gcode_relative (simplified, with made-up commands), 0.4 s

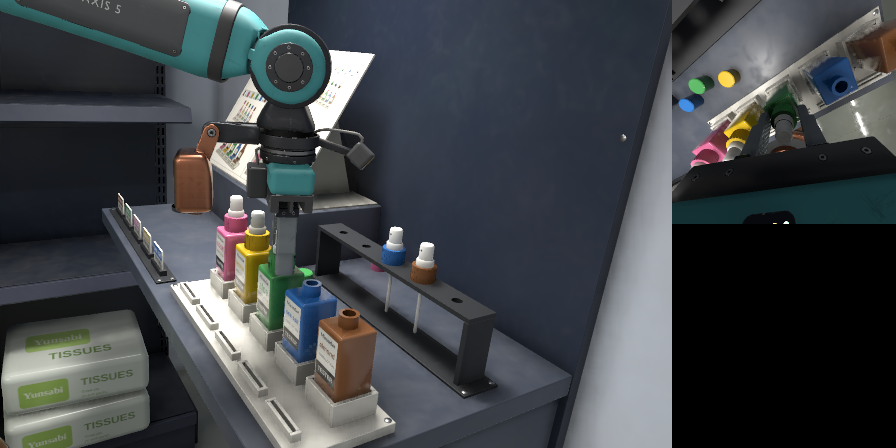R 697 -101 922, 0 0 -100, 5 -100 0, 39. Camera 650 -708 1165, 17 94 -31, 99 -15 9

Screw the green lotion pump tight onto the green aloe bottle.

G91 G1 X0.0 Y-0.1 Z1.9 A0.1 B0.0 C34.0 S38.7
